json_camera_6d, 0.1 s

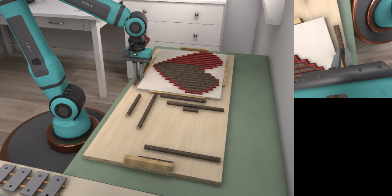R -35 -97 1247, 2 85 52, -96 -13 25, 12. Camera 603, -2 -85 -52
{"arm": {"position": [-0.035, -0.097, 1.247], "rotation": [-0.282, 0.508, -0.814, -0.959, -0.127, 0.253], "gripper": 0.012}}

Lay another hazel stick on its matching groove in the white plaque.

{"arm": {"position": [-0.035, -0.103, 1.244], "rotation": [-0.282, 0.508, -0.814, -0.959, -0.127, 0.254], "gripper": 0.000}}
